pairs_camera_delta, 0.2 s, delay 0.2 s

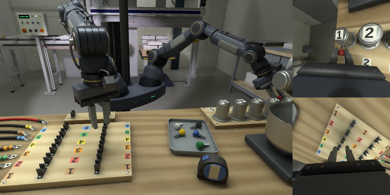R -132 71 499, -1 91 41, -76 26 -60, 27. L 587 4 757, 49 87 -2, -86 49 11, 21. Camera 1231, 1 -91 -41

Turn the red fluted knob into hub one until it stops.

R: position x=+0 y=+0 z=+0 | L: position x=+0 y=-1 z=+1 rotation rx=+0.9 ry=+2.9 rz=-6.6 grip=+10
